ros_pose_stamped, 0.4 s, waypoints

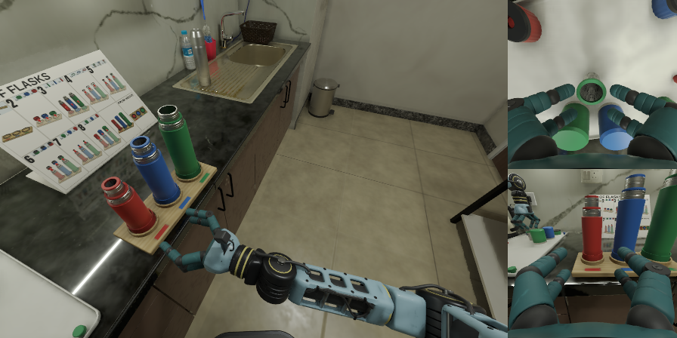R 340 153 937, 43 90 0, 90 -43 0, 69, tips 19 -42 131, 19 43 132, -19 42 131, -19 -43 132. L 183 694 916, 0 0 -100, 61 79 0, 40, tips 19 28 113, 19 -28 113, -19 -28 112, -19 28 113. Base. Camera 131 0 1368, 68 -2 -74, -3 -100 0
right_pose: {position: {x: 0.3396, y: 0.1529, z: 0.9373}, orientation: {x: -0.597, y: -0.377, z: -0.599, w: 0.377}}
right_gripper: {position: 0.0689}
right_thumb: {thumb_x: 0.0186, thumb_y: -0.0424, thumb_z: 0.1312}
right_index: {index_x: 0.0186, index_y: 0.0427, index_z: 0.1316}
right_middle: {middle_x: -0.0186, middle_y: 0.0421, middle_z: 0.1314}
right_ring: {ring_x: -0.0186, ring_y: -0.0427, ring_z: 0.1316}
left_pose: {position: {x: 0.1833, y: 0.6942, z: 0.9163}, orientation: {x: 0.321, y: 0.947, z: -0.001, w: 0.002}}
left_gripper: {position: 0.0405}
left_thumb: {thumb_x: 0.0186, thumb_y: 0.0283, thumb_z: 0.1125}
left_index: {index_x: 0.0186, index_y: -0.0283, index_z: 0.1125}
left_middle: {middle_x: -0.0186, middle_y: -0.0280, middle_z: 0.1122}
left_ring: {ring_x: -0.0186, ring_y: 0.0283, ring_z: 0.1126}
base: {forward: 0.0000, left: 0.0000, turn_left: 0.000}

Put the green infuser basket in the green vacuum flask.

right_pose: {position: {x: 0.3396, y: 0.1532, z: 0.9372}, orientation: {x: -0.598, y: -0.377, z: -0.599, w: 0.376}}
right_gripper: {position: 0.0688}
right_thumb: {thumb_x: 0.0186, thumb_y: -0.0422, thumb_z: 0.1312}
right_index: {index_x: 0.0186, index_y: 0.0429, index_z: 0.1316}
right_middle: {middle_x: -0.0186, middle_y: 0.0430, middle_z: 0.1316}
right_ring: {ring_x: -0.0186, ring_y: -0.0429, ring_z: 0.1316}
left_pose: {position: {x: 0.1805, y: 0.6944, z: 0.8966}, orientation: {x: 0.317, y: 0.949, z: 0.003, w: 0.000}}
left_gripper: {position: 0.0403}
left_thumb: {thumb_x: 0.0186, thumb_y: 0.0282, thumb_z: 0.1123}
left_index: {index_x: 0.0186, index_y: -0.0284, index_z: 0.1124}
left_middle: {middle_x: -0.0186, middle_y: -0.0290, middle_z: 0.1121}
left_ring: {ring_x: -0.0186, ring_y: 0.0285, ring_z: 0.1123}
base: {forward: 0.0000, left: 0.0002, turn_left: 0.000}
